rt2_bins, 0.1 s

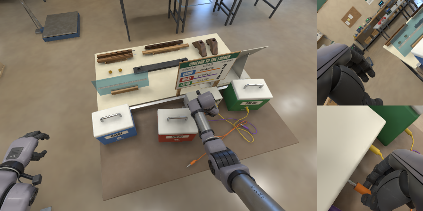R 553 -412 837, 2 21 -98, 1 -98 -21, 6, tips 15 37 124, 22 60 125, 5 57 125, -12 42 56, -28 40 51. L 490 394 1075, 38 8 -92, -92 17 -36, 40, tips 15 -19 124, 23 -75 126, 5 -74 125, -13 -75 122, -34 -75 110. Base. Head -15 60. Camera 224 -17 1659, 48 -13 -87, -26 -97 0

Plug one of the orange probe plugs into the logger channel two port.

0 131 129 129 128 128 128 255 128 129 127 128 128 128 128 128 127 128 129 128 128 129 127 128 128 128 128 128 128 148 128 128 128 128 128 128 128 128 128 128 128 128 128 128 128 128 128 128 128 128
